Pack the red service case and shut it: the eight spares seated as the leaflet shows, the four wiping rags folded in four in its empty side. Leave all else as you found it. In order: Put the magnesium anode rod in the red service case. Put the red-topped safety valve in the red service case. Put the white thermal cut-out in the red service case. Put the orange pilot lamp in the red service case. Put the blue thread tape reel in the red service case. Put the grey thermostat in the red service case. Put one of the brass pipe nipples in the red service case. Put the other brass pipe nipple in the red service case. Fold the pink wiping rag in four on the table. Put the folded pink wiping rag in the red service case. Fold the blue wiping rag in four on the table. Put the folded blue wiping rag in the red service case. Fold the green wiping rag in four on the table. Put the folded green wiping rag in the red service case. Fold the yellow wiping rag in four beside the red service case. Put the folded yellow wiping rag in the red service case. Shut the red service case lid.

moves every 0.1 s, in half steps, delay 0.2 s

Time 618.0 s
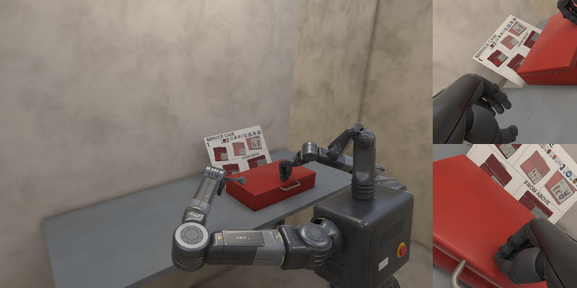C520 R585673589494599508441490580000t515545623i523550625m505549625r487551621l472553609e678652562 L503652525497592539486538409026t515474624i521433626m504433626r488432622l472430609e483630410

Rt504522489i497486494m500494497
R502506499t504522489
R502512499499500498500t504522489i498484493
R502520501
R502524499
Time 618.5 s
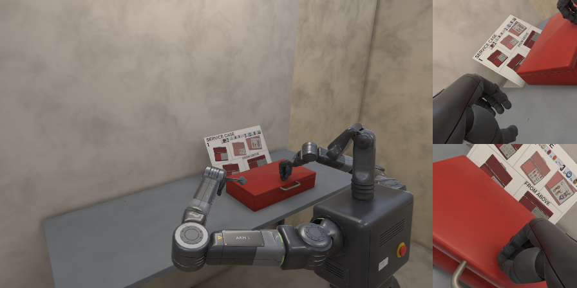C520 R585673589494599509441489580000t513546622i518552626m504549625r487551621l472553609e678653562 L503652525497592539486538409026t515474624i521433626m504433626r488432622l472430609e483630410

R501528498t504518491i498487494m501495497
R501530496t502509496i498493497m500497499
R501534496t501501499i498498499m499500500
Rt500497500i498500500m499501501
R501536498t501503499i499497499m501500500
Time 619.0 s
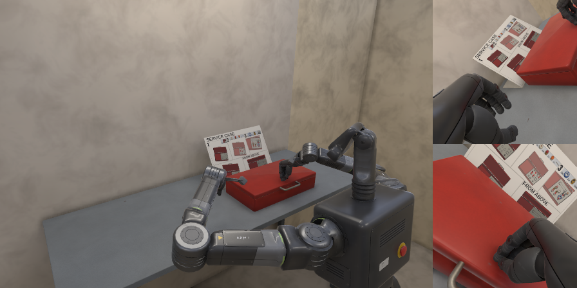C520 R585673590493599510442488580000t514547622i523550625m504549624r487551621l472552609e678653562 L503652525497592539486538409026t515474624i521433626m504433626r488432622l472430609e483630410

Rt503514495i498492497m501497499
Rt504523489i498487494m501494497
Rt504523489
Ri497487494
R500538494i495491495
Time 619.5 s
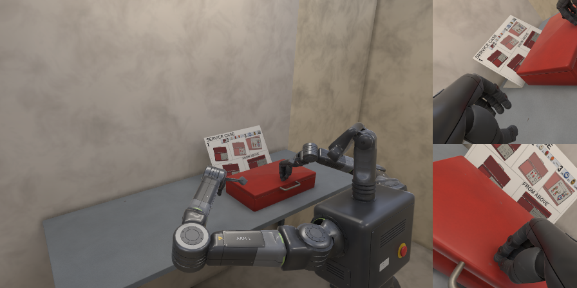C520 R585673590493599510442487580000t514547622i523549625m504549624r487551621l472552609e678653562 L504652525497592539486538409026t515474624i521433626m504433626r488432622l472430609e483630410

Rt503514493i495493496
hold
Ri496491496
hold
Rt503509495i499491497m501496499
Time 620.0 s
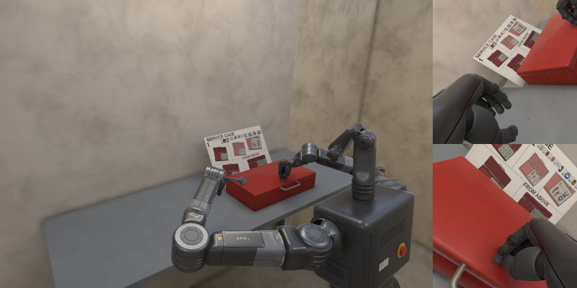C520 R584673590492599510442487580000t514555619i522546623m503548623r487551621l472552609e678653562 L503652525497592539486538409026t515474624i521433626m504433626r488432622l472430609e483630410

R504508505499500498500t503501499i502495499m501498500
R507518502497500497500t501493501i502500500m501500501
R503518497497500497500t499489503i500504501m500502502
R505508496t499492502i500503501
R505502496t498493502i501502501
